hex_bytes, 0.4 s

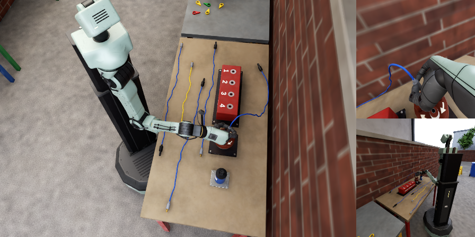R 204 1308 645, 60 57 56, 71 -5 -70, 3, tips 22 40 128, 24 71 131, 8 54 76, -14 52 67. Base. Camera 2345, -5 88 48, 100 6 0

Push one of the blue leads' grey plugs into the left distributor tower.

7EF6EC8937E8887858FFF800800800800800800800800800800800800800800800
